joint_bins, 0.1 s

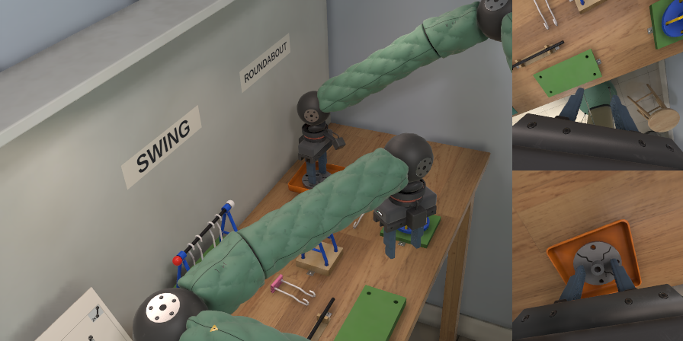R joints -56 137 28 88 120 -57 22, 845 -472 29, 0 0 -100, -1 100 0, 46. L joints 91 11 -80 124 96 -98 -97, 459 -159 172, 0 0 -100, -51 -86 0, 50. Torso joints 548. Base. Camera 115 689 980, 52 -64 -56, -81 -58 -10

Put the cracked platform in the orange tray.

129 128 128 128 128 127 128 108 128 128 128 128 128 128 128 115 128 128 128 128
